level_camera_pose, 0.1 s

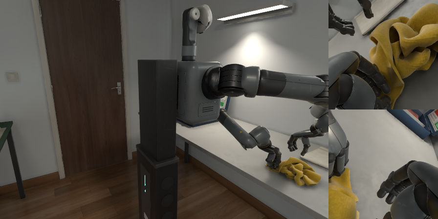R 703 467 916, 0 100 0, -40 0 92, 36, tips 17 20 124, 26 73 125, 6 73 124, -15 74 121. L 560 543 884, 1 100 0, -89 1 -45, 5, tips 19 -42 118, 25 -61 122, 6 -67 123, -14 -67 121. Base. Camera 561, 0 26 97, 100 0 0
R676617479500600500460500592036t500500500i500500500m500500500r500500500 L640636471501600500411501455005t500500500i500500500m500500500r500500500 B500500500

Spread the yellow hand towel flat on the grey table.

Ri500501501 L640636471500600500411500455000t499498500i500504500m500504499r500504500
